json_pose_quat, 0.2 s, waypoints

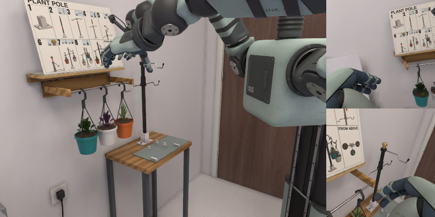R 533 -359 1284, 53 -30 -79, -48 -88 1, 40, tips 12 13 104, 20 66 106, 5 66 105, -8 34 55. L 493 66 1289, -3 -70 -71, -92 30 -24, 81, tips 13 10 103, 18 -89 104, 3 -89 105, -11 -90 102. Base. Camera 472 656 1333, -10 -96 -26, -99 10 -1
{"right": {"position": [0.533, -0.359, 1.284], "rotation": [0.083, 0.917, -0.232, 0.312], "gripper": 0.040, "thumb": [0.012, 0.013, 0.104], "index": [0.020, 0.066, 0.106], "middle": [0.005, 0.066, 0.105], "ring": [-0.008, 0.034, 0.055]}, "left": {"position": [0.493, 0.066, 1.289], "rotation": [0.223, 0.509, -0.773, 0.305], "gripper": 0.081, "thumb": [0.013, 0.010, 0.103], "index": [0.018, -0.089, 0.104], "middle": [0.003, -0.089, 0.105], "ring": [-0.011, -0.090, 0.102]}, "base": [0.000, 0.000, 0.000]}

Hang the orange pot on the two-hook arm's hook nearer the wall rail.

{"right": {"position": [0.534, -0.360, 1.283], "rotation": [0.083, 0.918, -0.232, 0.312], "thumb": [0.013, 0.013, 0.104], "index": [0.020, 0.066, 0.105]}, "left": {"position": [0.494, 0.065, 1.288], "rotation": [0.223, 0.510, -0.774, 0.304]}}
